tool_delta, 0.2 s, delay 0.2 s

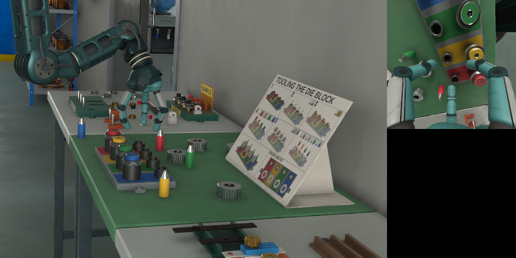R -115 383 1654, -1 100 0, -87 0 50, 70, tips 0 -43 152, 37 22 153, -37 22 153. Base. Camera 1296, 1 23 97, 100 -6 0

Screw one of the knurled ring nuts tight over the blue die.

R428452518500500500501t500500500i500500500m500500500
